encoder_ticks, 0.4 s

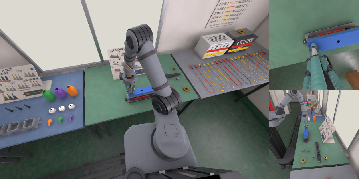R joints 5 -32 41 123 -6 18 -13, 493 128 132, 0 -1 -100, 60 -80 0, 26. Torso joints 873. Base. Head -8 57. Camera 10 160 894, 54 -7 -84, -13 -99 0
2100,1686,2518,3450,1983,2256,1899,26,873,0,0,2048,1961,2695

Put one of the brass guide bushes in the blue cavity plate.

2101,1685,2541,3448,1988,2231,1907,20,873,0,0,2048,1961,2695
